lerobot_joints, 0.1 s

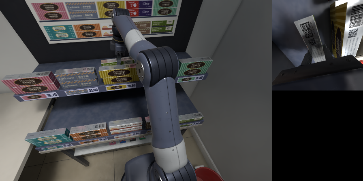R joints -12 40 37 10 101 -80, 593 148 347, 0 17 -99, -100 -7 -1, 37. Torso joints 433. Base. Head -10 46. Camera 22 140 694, 69 -12 -72, -17 -99 0
{"j1.pos": -11.6, "j2.pos": 39.6, "j3.pos": 37.3, "j4.pos": 9.8, "j5.pos": 101.0, "j6.pos": -80.4, "grip.pos": 34, "t1.pos": 432.5, "forward.pos": 0.0, "left.pos": 0.0, "turn_left.pos": 0.0, "pan.pos": -9.8, "tilt.pos": 45.8}

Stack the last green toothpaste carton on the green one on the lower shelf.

{"j1.pos": -11.5, "j2.pos": 35.2, "j3.pos": 35.6, "j4.pos": 10.3, "j5.pos": 106.2, "j6.pos": -75.3, "grip.pos": 0, "t1.pos": 432.6, "forward.pos": 0.0, "left.pos": 0.1, "turn_left.pos": 0.0, "pan.pos": -9.7, "tilt.pos": 45.8}
